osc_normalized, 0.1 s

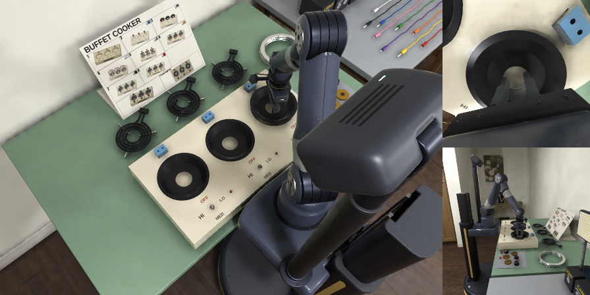R 387 -224 83, -1 1 -100, 86 -52 -1, 33. Base. Camera -62 429 1118, 37 -33 -87, -66 -75 0

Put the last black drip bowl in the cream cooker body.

[0.004, 0.007, 0.000, 0.000, 0.000, 0.000, 0.35, 0.000, 0.000, 0.000]
